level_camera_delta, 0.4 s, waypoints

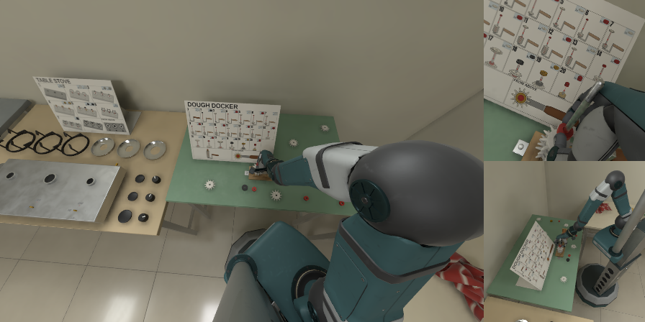R 72 665 331, -32 95 6, 19 0 98, 8, tips 18 30 106, 18 62 108, 6 45 63. Base. Head 50 62. Camera 763, 0 88 47, 100 0 0

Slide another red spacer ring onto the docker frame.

R501522499500500500499t500500499i500500499m500499501 B500500499
